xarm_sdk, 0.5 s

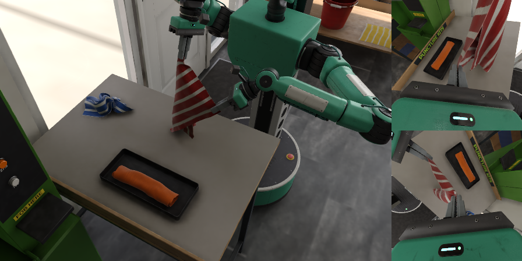R 541 -97 1253, 37 4 -93, 89 -30 34, 3. L 549 46 1091, 51 -62 -60, -86 -42 -29, 2. Base. Camera 1279 500 1941, -54 -39 -75, -59 81 0
right.set_servo_cartesian([541.0, -97.5, 1252.5, 159.7, -8.2, 74.6])
right.set_gripper_position(24)
left.set_servo_cartesian([549.0, 45.6, 1091.1, -154.0, -48.1, -83.6])
left.set_gripper_position(15)
base.move(0.0, 0.0, 0.0)

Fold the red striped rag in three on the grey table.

right.set_servo_cartesian([550.1, -83.1, 1250.7, 157.5, -1.3, 92.3])
right.set_gripper_position(40)
left.set_servo_cartesian([550.7, 80.1, 1111.5, -153.6, -40.8, -83.4])
left.set_gripper_position(1)
base.move(0.1, 0.0, 0.0)
